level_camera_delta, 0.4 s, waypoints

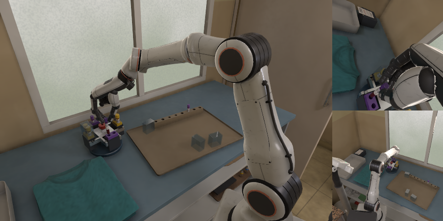R -247 502 757, -7 100 0, -100 -7 3, 5, tips 21 53 176, 34 82 178, 9 78 178, -14 61 80, -32 59 72. Base. Camera 709, 1 52 85, 100 -1 0

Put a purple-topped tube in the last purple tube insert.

R503509502501500504495t500506498i498497499m500497499r500500500l501500501 B500500500
